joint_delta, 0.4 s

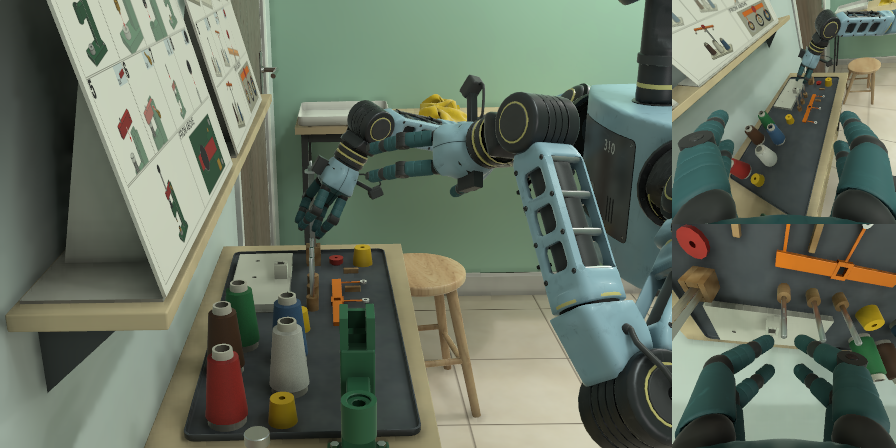R joints 34 64 -27 111 60 -77 -68, 546 -322 132, 52 9 -85, -17 99 0, 20, tips 19 -18 130, 19 19 130, -19 19 130, -19 -18 130. L joints 38 44 -7 144 -99 78 -97, 394 78 343, 48 -77 -42, -87 -39 -29, 112, tips 19 66 131, 19 -66 131, -19 -66 131, -19 66 131. Torso joints 630. Base. Camera 519 1091 621, -1 -94 -33, -100 2 -2

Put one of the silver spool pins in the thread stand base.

R494491492489487513497502t500498501i500501501m500501501r500499501 B500500500
